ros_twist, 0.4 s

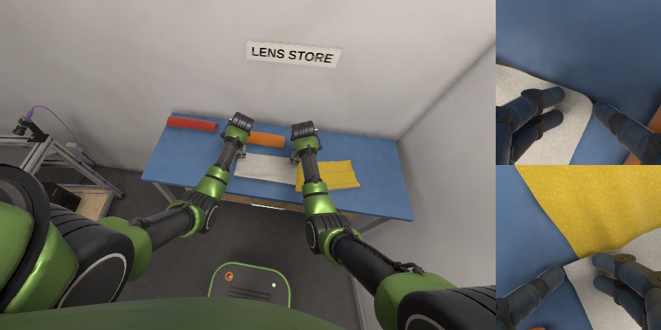R 646 -118 870, -10 0 -99, -96 26 10, 25, tips 0 -22 145, 12 21 146, -12 21 147. L 641 138 866, -14 0 -99, 96 26 -13, 26, tips 0 22 146, 12 -21 147, -12 -21 147. Base. Camera 102 11 1670, 51 9 -86, 17 -99 0

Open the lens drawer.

right_twist: {linear: {x: -0.001, y: -0.001, z: 0.020}, angular: {x: -0.01, y: -0.07, z: 0.00}}
right_gripper: {position: 0.029}
right_thumb: {thumb_x: 0.000, thumb_y: -0.005, thumb_z: 0.000}
right_index: {index_x: 0.000, index_y: 0.005, index_z: 0.000}
right_middle: {middle_x: 0.000, middle_y: 0.005, middle_z: 0.000}
left_twist: {linear: {x: -0.004, y: 0.001, z: 0.021}, angular: {x: -0.01, y: -0.07, z: 0.00}}
left_gripper: {position: 0.029}
left_thumb: {thumb_x: 0.000, thumb_y: 0.005, thumb_z: 0.000}
left_index: {index_x: 0.000, index_y: -0.005, index_z: 0.000}
left_middle: {middle_x: 0.000, middle_y: -0.005, middle_z: 0.000}
cmd_vel: {linear: {x: 0.000, y: 0.000}, angular: {z: 0.000}}
